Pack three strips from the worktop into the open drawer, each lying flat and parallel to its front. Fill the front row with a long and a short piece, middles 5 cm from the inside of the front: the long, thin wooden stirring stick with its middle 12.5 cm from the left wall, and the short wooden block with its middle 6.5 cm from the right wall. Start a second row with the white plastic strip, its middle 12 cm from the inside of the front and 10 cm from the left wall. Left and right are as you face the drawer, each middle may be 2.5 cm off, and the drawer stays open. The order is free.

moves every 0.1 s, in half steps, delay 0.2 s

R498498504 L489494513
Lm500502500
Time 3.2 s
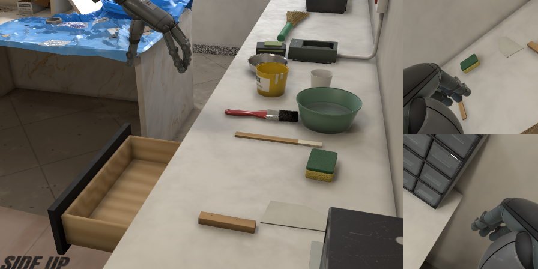C530 R452611254500600500596500472114t518487647i525624648m505625649r485625645l467623622e350596264 L473603512499600500404499529114t518513647i525376648m505376649r485375645l467377622e391514578

R498498504 Li498500500m500523498r500513501l500503501
Li495500500m500552482r500549492l502526508
Li494500499m502565454r502570465l507563495
L487494513i495500499m503548449r503561437l509573462
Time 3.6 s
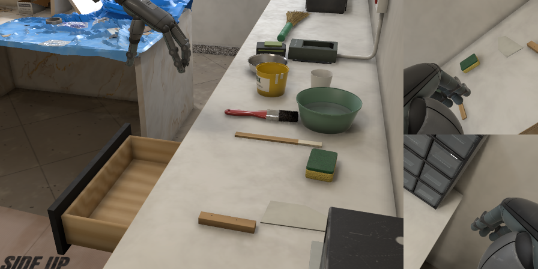C530 R452611254500600500596500472114t518487647i525624648m505625649r485625645l467623622e350596264 L474603512499600500404499529107t518513647i523376648m504401646r485393645l467384625e391517579

Lm502521463r503529444l505547445
Lm501505485l502514454
Lm500502492l500500483
Lm500500494r500500497l501500494
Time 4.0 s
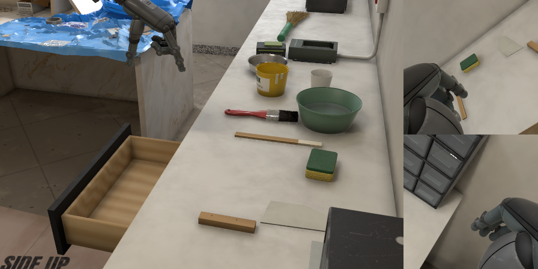C530 R452611254500600500596500472114t518487647i525624648m505625649r485625645l467623622e350596264 L473603512499600500404499529083t518513647i518376647m507448594r488452581l474454578e391516578

Ll501500498
Ll501499497
hold
R496496502 L489492513l500500499
R496486502e510492505 L489482513e497524510
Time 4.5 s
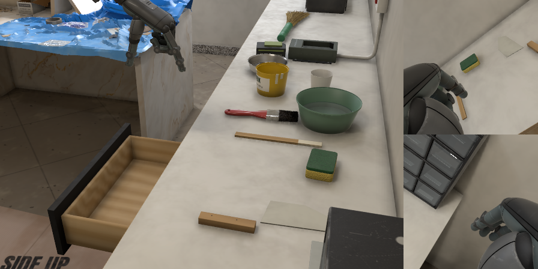C530 R452611254500600500596500472114t518487647i525624648m505625649r485625645l467623622e350596264 L474603512499600500404499529083t518513647i518376647m507448589r488452578l475454571e391516578

R496470502e510476505 L489468513e497508510
R498456504e510462505 L487452513e497490508
R498454504e511458507 L487450515e497486508
R498462504e511466507 L487458515e497494508
Le497512508
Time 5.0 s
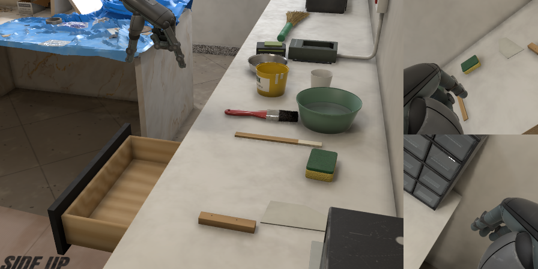C530 R452607254500600500596500472114t518487647i525624648m505625649r485625645l467623622e350591264 L474598512499600500404499529083t518513647i518376647m507448589r488452578l474454571e391511578

hold
L489492513
R498498502
hold
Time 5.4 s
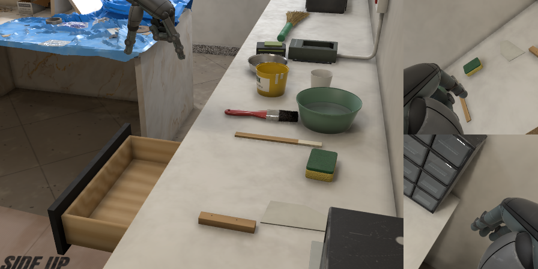C530 R452603254500600500596500472114t518487647i525624648m505625649r485625645l467623622e350588264 L474595513499600500404499529083t518513647i518376647m507448589r488452578l474454571e391509579

hold
hold
hold
hold
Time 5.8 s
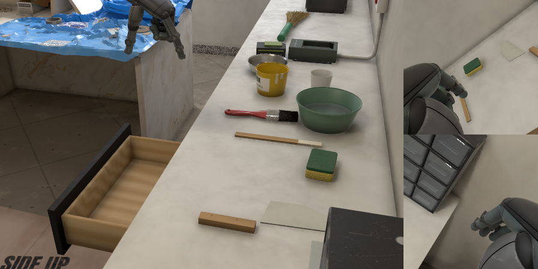C530 R452603254500600500596500472114t518487647i525624648m505625649r485625645l467623622e350588264 L474595513499600500404499529083t518513647i518376647m507448589r488452578l474454571e391508579

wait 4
L495500507500494498500t500497501i500509502
L500508496500488498500t500494501i500513502
L503514486498484498500t500491501i500515501
L506518479498484498500t500489500i500512500
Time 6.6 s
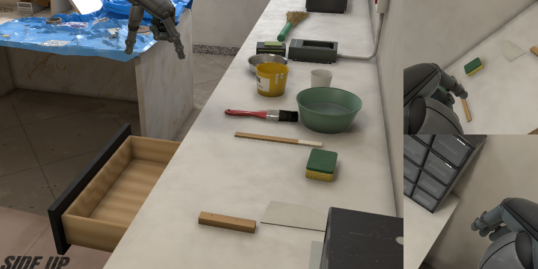C530 R452604253500600500596500472114t518487647i525624648m505625649r485625645l467623622e350588264 L474595512500600500404500526077t518510648i518384649m507448589r488452578l474454571e390516581

L512520477498484498500t500489500i500511500
L515522469500480498500t500489500i500510494
L519526462500476500500t500489500i500511488
L520530458500474500500t500490496i501510483
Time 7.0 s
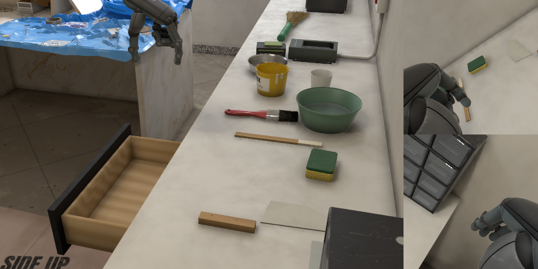C530 R452603254500600500596500472114t518487647i525624648m505625649r485625645l467623622e350588264 L476599507500600499401501517055t518497648i518400648m507448589r488452578l474454571e392545580

L524532456500472500500t500490490i501509486
L526536452500468500500t500490484i501509492
L526536450500466500500t501491483i501504497
L527538445500464500500t501491489i501503499
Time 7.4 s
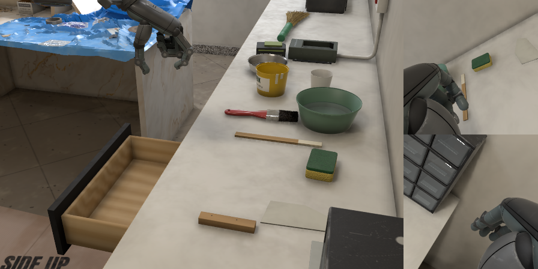C530 R452603254500600500596500472114t518487647i525624648m505625649r485625645l467623622e350588264 L480604500501600499400501502035t519483639i519413630m507448589r488452578l474454571e401576568

L529540443500464500500t500496495i500502500
L531544439500462500500t500497499
L533546437500460500500i500501500
L532548433502456500500t501498500
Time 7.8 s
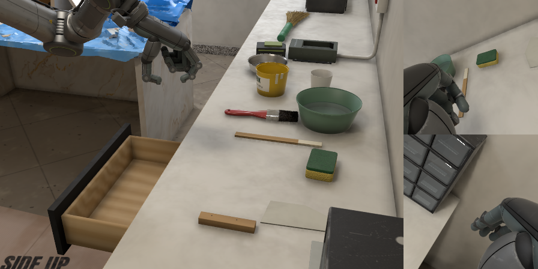C530 R452603254500600500596500472114t518487647i525624648m505625649r485625645l467623622e350588264 L486611488501600498402500479025t519475628i520417630m507448589r488452578l474454571e410601544

L534550431502454500500t500499500i500501500
L536554427502452502500t500497499i500503499m500500498r500500499l501500498
L538556426502452502500t500499500i500501500m501500500r501500500l501500500
L537556424502452500500t500499500i500499500m500500501r500500501
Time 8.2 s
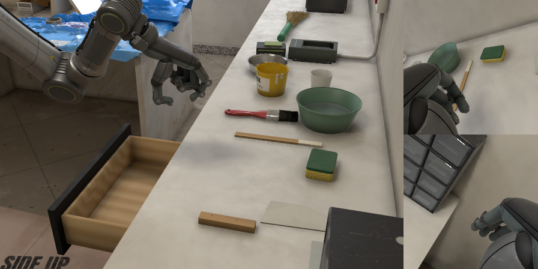C530 R452603254500600500596500472114t518487647i525624648m505625649r485625645l467623622e350588264 L492617478501600498409500458022t520473628i520418629m507448588r488452578l475454571e415617513

L539554424502452500500m500500501r500500501l500500501
L539556424502452500500
L540556426502452500500
L540558426502452498500
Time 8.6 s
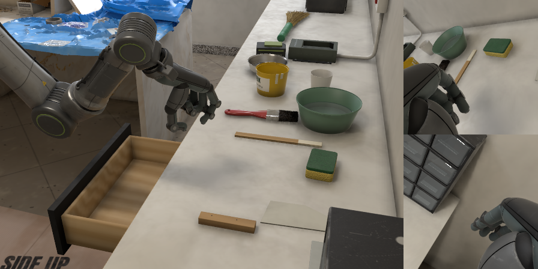C530 R452603254500600500596500472114t518487647i525624648m505625649r485625645l467623622e350588264 L498626465500600498423498436022t520472628i520417629m507448589r488452579l475454571e417623486

L541562424502452498500
L541570424502452498500
L541580422502452498500
L541588422502454498500
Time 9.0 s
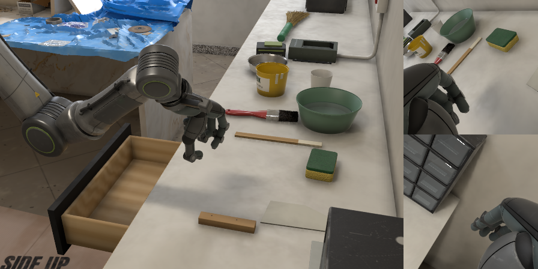C530 R452603254500600500596500472114t518487647i525624648m505625649r485625645l467623622e350588264 L505636452500600498443499418022t520472628i520417629m507448589r488452579l475454571e419621466

L536590431500460498500
L531584441500466498500
L522572456500474500500
L515556471500482500500
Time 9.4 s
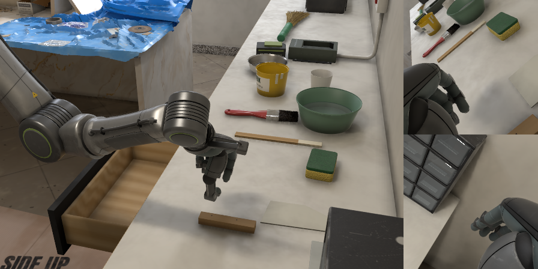C530 R452604254500600500596500472114t518487647i525624648m505625649r485625645l467623622e350588264 L512650440501600499464500407022t520472628i520417629m507448589r488452579l475454571e424614454

L507534483
L501516494
hold
hold
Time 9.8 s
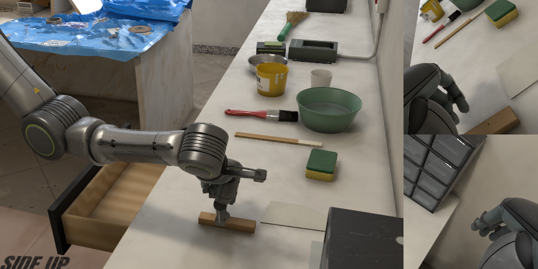C530 R452603254500600500596500472114t518487647i525624648m505625649r485625645l467623622e350588264 L514657435501600500472500404022t520472628i520417629m507448589r488452579l475454571e427610450

hold
L498502504
L496516502
L494532503500498500500
L494544501
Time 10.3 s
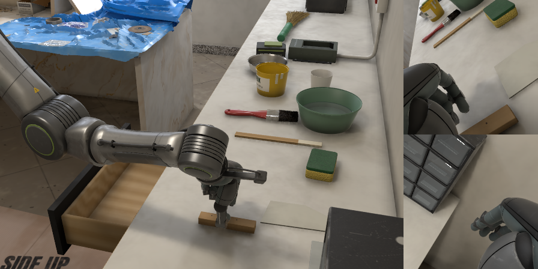C530 R452603254500600500596500472114t518487647i525624648m505625649r485625645l467623622e350588264 L514658435501600499472500404022t520472628i520417629m507448588r488452579l475454571e427611450

L494546503
L496536502
L496522502
L496512502
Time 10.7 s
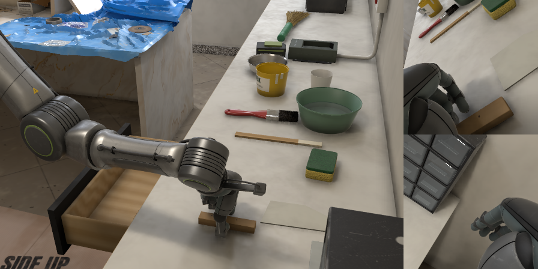C530 R452603254500600500596500472114t518487647i525624648m505625649r485625645l467623622e350588264 L514665435501600500473500404022t520472628i520417629m507448589r488452579l475454571e427611450

L496508502
Li500500501
L498506502
L498504502
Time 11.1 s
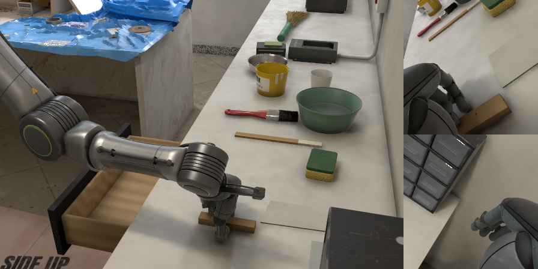C530 R451603254500600500596500472114t518487647i525624648m505625649r485625645l467623622e350588264 L514666435501600500473500404022t520472628i520417628m507448588r488452579l475454571e427611450

Li500500502
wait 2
L496504502t501497500i500502501
Lt501495500i500504501
L496504502
Li500504501
Lt500498500i500504501
Li500504501
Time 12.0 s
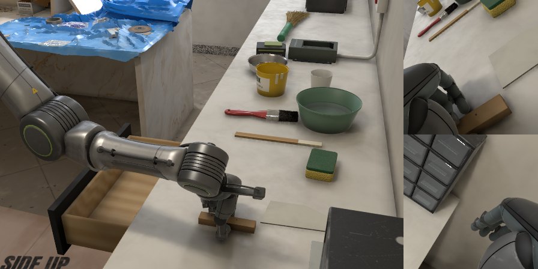C530 R452603254500600500596500472114t518487647i525624648m505625649r485625645l467623622e350588264 L514665435501600500473500404016t520468628i520420629m507448588r488452579l475454571e427611450

Lt500498500i500504501
Lt500497500i500504501
Li500504501
Lt500497500i500504501
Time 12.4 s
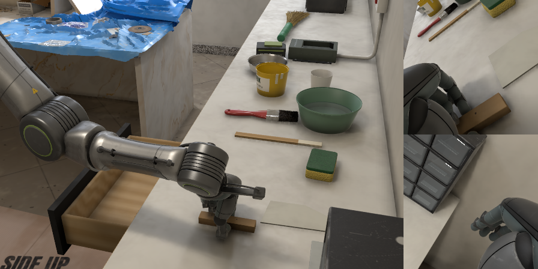C530 R452603254500600500596500472114t518487647i525624648m505625649r485625645l467623622e350588264 L514665435501600500473500404012t520465628i521424629m507448588r488452579l475454571e427611450

Lt500500499i500501500
L496504502t501497498i501504498m500500498r500500497l500499498
Lt501494497i501507497m500500496r500500496l501500497
Lt501492497i501508497l501499497
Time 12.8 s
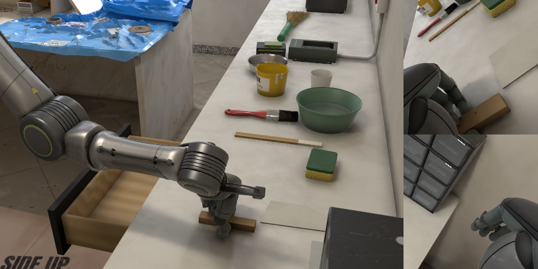C530 R452603254500600500596500472114t518487647i525624648m505625649r485625645l467623622e350588264 L514666435501600500473500404009t520464628i521426629m507448588r488452578l475454571e427611450

Lt501492497i501508497m500500496r500500496l501499497
Lm500500496l501499497
Lm500500496r500500497
Lm500500496r500499497l500500497
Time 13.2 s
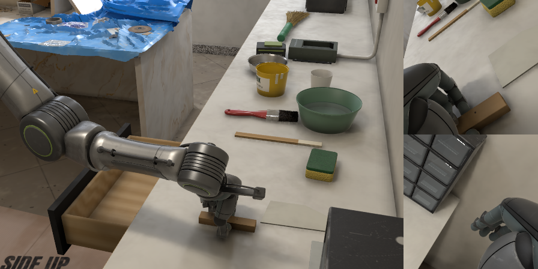C530 R452603254500600500596500472114t518487647i525624648m505625649r485625645l467623622e350588264 L514666435501600500473500404008t521463627i521427629m507448583r488452573l475452567e427611450

Lt500492497m500500496r500499497
hold
L496498504m500500497r500499497l500499497
L496488502
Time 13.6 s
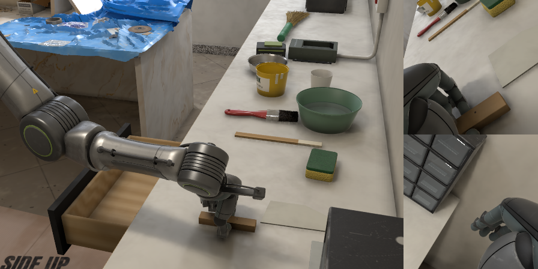C530 R452603254500600500596500472114t518487647i525624648m505625649r485625645l467623622e350588264 L514666435501600500473500404008t521463627i521427629m508448578r489451570l475452564e427611450

L496478502498500498500m500499498r499499497
L494460505
L491448509500504498500i502509497m500498499r499498499l500499499
L476446520500514500500
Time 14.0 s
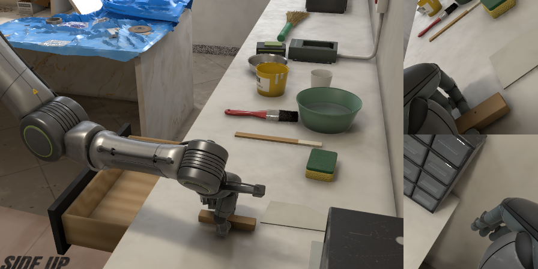C530 R452604254500600500596500472114t518487647i525624648m505625649r485625645l467623622e350588264 L514663435501600499473499404008t521463627i521427629m508447575r488451567l474451561e426611450

L457450532500524500500
L436466546498534500500
L423480555498542500500
L413492562498546502500
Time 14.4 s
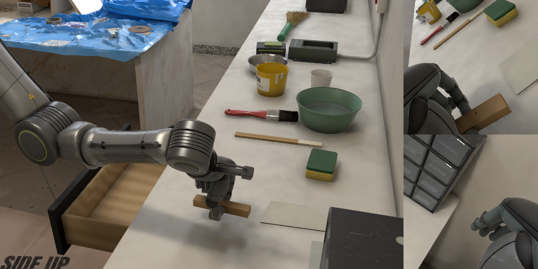C530 R452604254500600500596500472114t518487647i525624648m505625649r485625645l467623622e350588264 L508655439502600499463499407009t521463628i522427630m508446575r488449567l474450561e419618454

L411498564500548502500
L409500566500548502500
L409502566500550500500
L411500566498550500500
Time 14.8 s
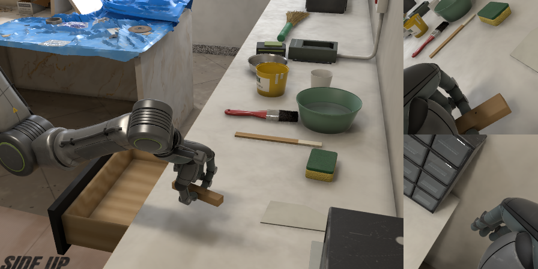C530 R451603254500600500596500472114t518487647i525624648m505625649r485625645l467623622e350588264 L495654448500600497440498420009t521463628i522427630m508446575r488449567l474450561e402629462

L411500566498550502500
L411500564498550502500
L411500564498548502500
L411502564498548502500
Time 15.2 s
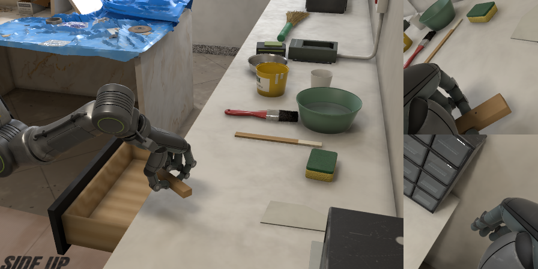C530 R452603254500600500596500472114t518487647i525624648m505625649r485625645l467623622e350588264 L480654458499600497420498440009t521463628i522427630m508446575r488449567l474450561e386636474

L411502564498548502500
L413508562498550502500
L417516558498550504500
L421526555498550504500
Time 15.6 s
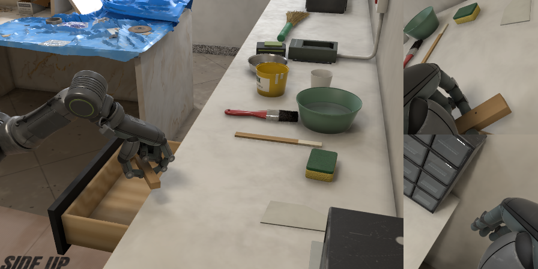C530 R452603254500600500596500472114t518487647i525624648m505625649r485625645l467623622e350588264 L464654469497600497405497468009t521463628i522427630m508446575r488449567l474450561e371639492

L426536551499548506500
L432552544499548508500
L437568538499548510500
L447588531499548510500
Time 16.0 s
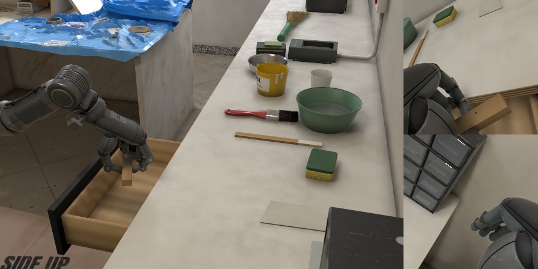C530 R452603254500600500596500472114t518487647i525624648m505625649r485625645l467623622e350588265 L454659476494600499401494491009t521463628i522427630m508446575r488449567l474450561e358636510

L454606524501548512500
L459622516501544512500
L461632508503538512500
L464628497501528508500
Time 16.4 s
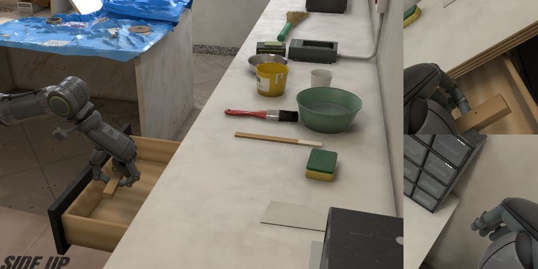C530 R452603254500600500596500472114t518487647i525624648m505625649r485625645l467623622e351588265 L446674480487599502402487518009t521463628i522427630m508446575r488449567l474450561e349633519

L467618491500516504500
L473596490t502492497i501509495
L479576494
L488556499
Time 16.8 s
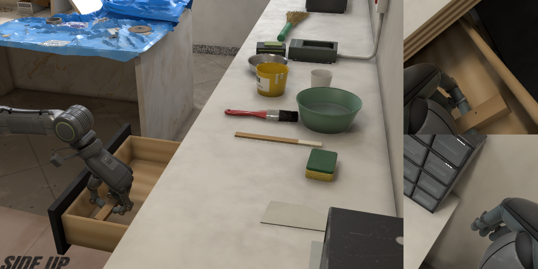C530 R452603254500600500596500472114t518487647i525624648m505625649r485625645l467623622e351588265 L440694479484599505406483530009t521463628i522427630m508446575r488449567l474450561e343634513

L492540503
L496526504
hold
hold
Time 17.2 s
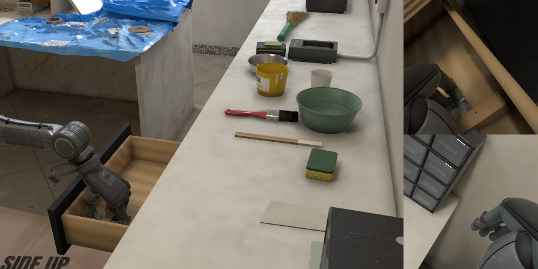C530 R452603254500600500596500472114t518487647i525624648m505625649r485625645l467623622e351588265 L439701478484599504406484530009t522464628i521428629m508446575r488449567l474450561e342635510

hold
L500500502
L500500502500500500500
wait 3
L498502502t500496498i501504498
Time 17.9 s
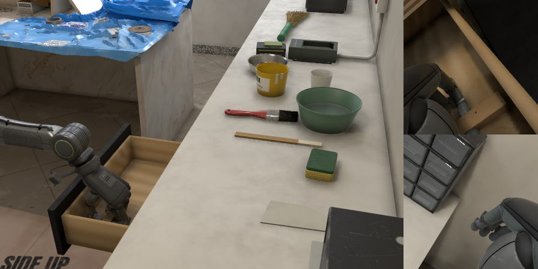C530 R452603254500600500596500472114t518487647i525624648m505625649r485625645l467623622e351588265 L439701478485599504406484530009t522464628i521428629m508446575r488449567l474450561e342635510

L498504502t500501500i500501500
Li500499500
L498502502t500501500
L500498502t500501500i500498500
L504492502
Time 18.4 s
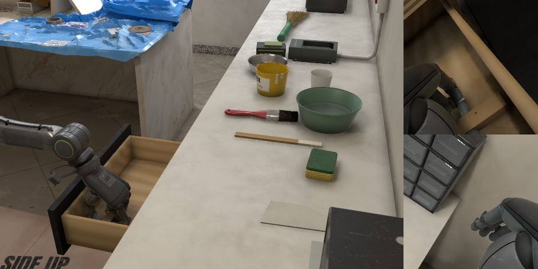C530 R452603254500600500596500472114t518487647i525624648m505625649r485625645l467623622e351588265 L439702478485599504406484530011t522465628i521427629m508446575r488449567l474450561e341635510

L506478501t499505500i499494500m500500501r500500501l500500501
L508462503498498498500t499506500i499493500m500501506r500502505l500501502
L517440509498494496500t499504500m500501507r500501504l501502506
L528420518497488494500t499500500i499497501m500500507r500502508l501501504
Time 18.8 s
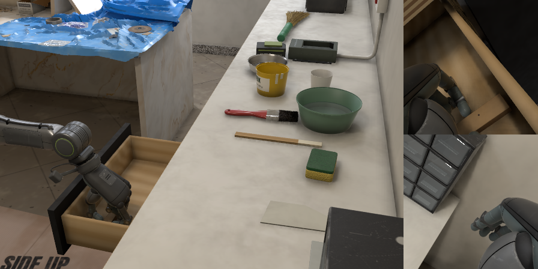C530 R452603254500600500596500472114t518487647i525624648m505625649r485625645l467623622e351588265 L440699478485599504406484530018t521470628i521422629m508446576r488450568l473451562e342634511

L540402527497480490500m500500506l501502506
L547388536495474488500m500501506r500501505l501501505
L548382544493466489500l501502503
L547382550491462489500m500501503r500500502l500500502
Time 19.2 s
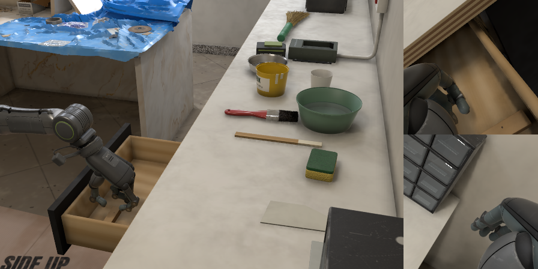C530 R452603254500600500596500472114t518487647i525624648m505625649r485625645l467623622e351588265 L446684481489599501403489521019t521470628i520419630m508447585r488452576l474453568e346632518

L545388552489458491500l500500501
L545396552487456491500
L551408554485454491500
L559420553487452489500
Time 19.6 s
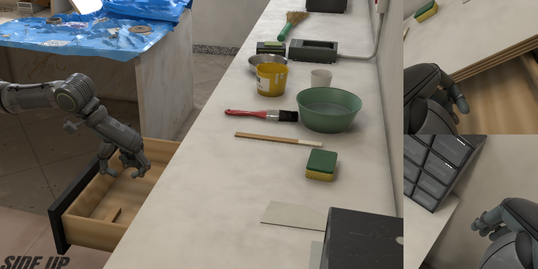C530 R452603254500600500596500472114t518487647i525624648m505625649r485625645l467623622e351588265 L453665489495600494400495499019t521470628i520418630m508448588r488452578l474454570e353626533

L575434552487452491500
L591448550487452491500
L609468549489454493500
L620482546489454493500
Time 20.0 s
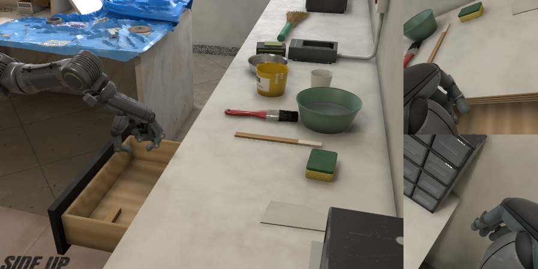C530 R452603254500600500596500472114t518487647i525624648m505625649r485625645l467623622e350588265 L465654496503599486404499473019t521470628i520418630m508448588r488452578l474454570e365619543

L630494543489456493500
L632500541489456493500
L634502540491456491500
L634504540491456491500
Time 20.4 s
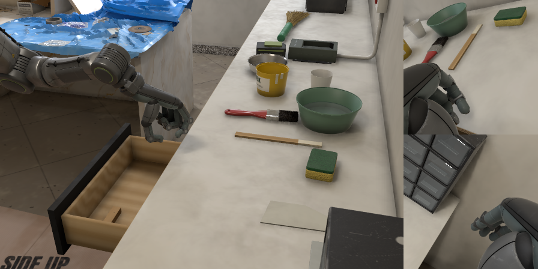C530 R452603254500600500596500472114t518487647i525624648m505625649r485625645l467623622e350588264 L486651503510598481414499450019t521470628i520418630m508448588r488452578l474454570e381617542

L634504538493456491500
L634504538493456491500
L634506536493456491500
L634506538493456489500
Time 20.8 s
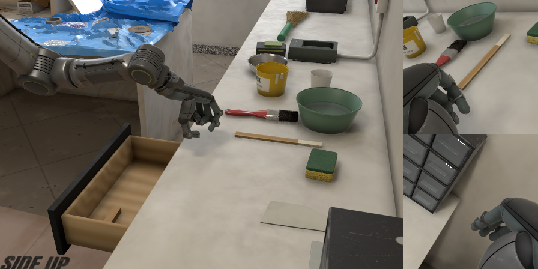C530 R452603254500600500596500472114t518487647i525624648m505625649r485625645l467623622e350588264 L508652509519596480428500430019t521470628i520418630m508448588r488452578l474454570e398616535

L634506536495456488500
L632506537495456488500
L625506531495458488500
L615508530497462490500
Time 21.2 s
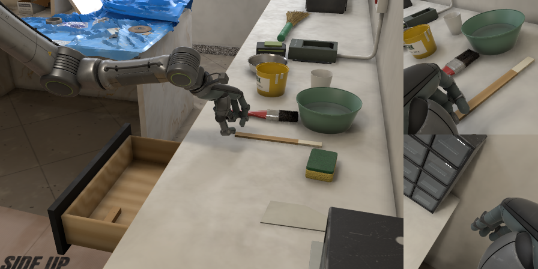C530 R452603254500600500596500472114t518487647i525624648m505625649r485625645l467623622e350588264 L531652516529594482448500415019t521470628i520418630m508448588r488452578l474454570e416612525

L601516527499466490500
L584532523499472492500
L564546516499478494500
L537552509
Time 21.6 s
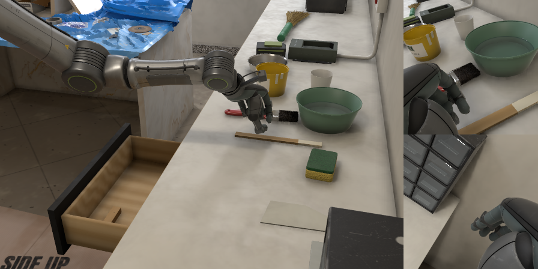C530 R452603254500600500596500472114t518487647i525624648m505625649r485625645l467623622e350588264 L549654521537592486466500406019t521470628i520418630m508448588r488452578l474454570e432604514

L516548503
L502534500502498498500
hold
hold
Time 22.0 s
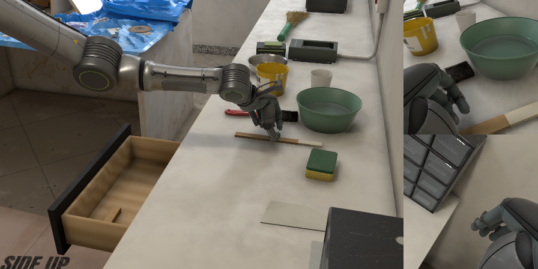C530 R452603254500600500596500472114t518487647i525624648m505625649r485625645l467623622e350588264 L555662522539591488471500404019t521470628i520418630m508448588r488452578l474454570e439600507

hold
hold
hold
L496508502500498500500
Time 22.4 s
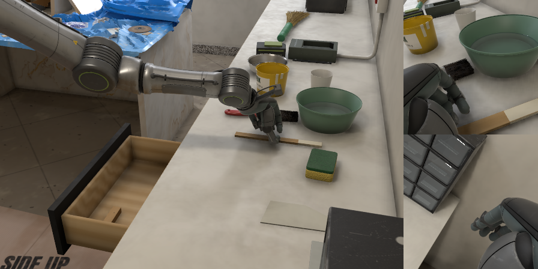C530 R452603254500600500596500472114t518487647i525624648m505625649r485625645l467623622e350588264 L555662521540591489471501404019t521470628i520418630m508448588r488452578l474454570e439600506

L494516503
L492518503500496500500
L494516503
L496510502
L496508502
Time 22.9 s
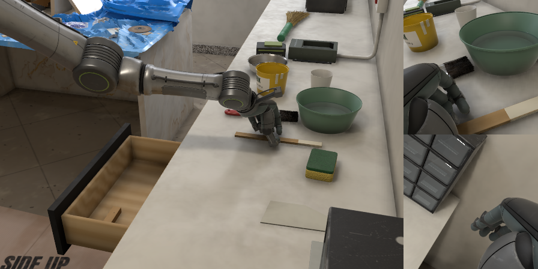C530 R452603254500600500596500472114t518487647i525624648m505625649r485625645l467623622e350588264 L554665522540591489472501404019t521470628i520418630m508448588r488452578l474454570e439600505

L494508503
hold
hold
Lt499501500
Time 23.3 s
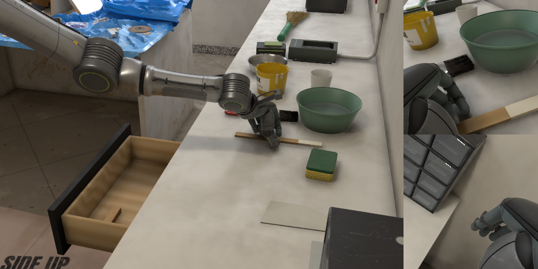C530 R451603254500600500596500472114t518487647i525624648m505625649r485625645l467623622e350588264 L555665522540591490473501404018t521469628i520419630m508448588r488452578l474454570e439600504

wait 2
L494506503t499498501i500503500
Lt500496501i501505501
hold
Lt500496500i501505500
Li500505500
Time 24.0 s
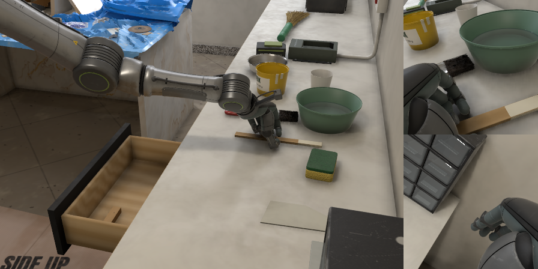C530 R451603254500600500596500472114t518487647i525624648m505625649r485625645l467623622e350588264 L555665521540591490473501404015t521468628i521422630m508448588r488452578l474454570e439600504

Li500505500
Lt499498500i500505500
Lt499497500i500505500
Lt500496500i501505500
